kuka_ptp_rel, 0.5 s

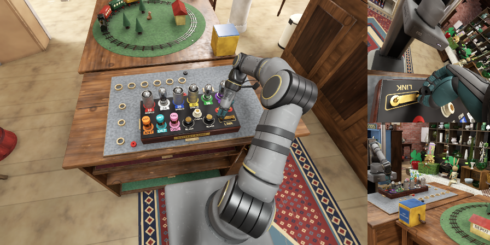R joints 37 50 28 78 -2 89 -146, 436 -90 107, -2 -1 -100, -71 71 1, 19, tips 13 21 104, 18 52 105, 3 53 104. Torso joints 520. Base. Head -9 56. Camera 10 148 725, 55 -8 -83, -15 -99 0

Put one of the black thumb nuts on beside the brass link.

PTP_REL {A1 -0.23, A2 1.61, A3 -0.33, A4 -0.03, A5 -0.52, A6 -1.50, A7 -0.23}
GRIP(4.0)
